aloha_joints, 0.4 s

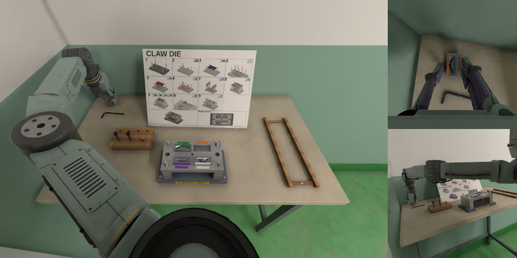R joints -59 96 96 48 81 70 1, 867 405 35, 32 5 -95, 18 -98 0, 40. Torso joints 618. Base. Head 0 49. Camera 234 0 544, 66 0 -76, 0 -100 0
[-1.027, 1.668, 1.677, 0.842, 1.420, 1.225, 0.014, 0.33, 0.618, 0.000, 0.000, 0.000, 0.001, 0.856]

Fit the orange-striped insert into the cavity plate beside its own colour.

[-1.018, 1.655, 1.683, 0.829, 1.426, 1.213, 0.018, 0.33, 0.618, 0.000, 0.000, 0.000, 0.001, 0.856]
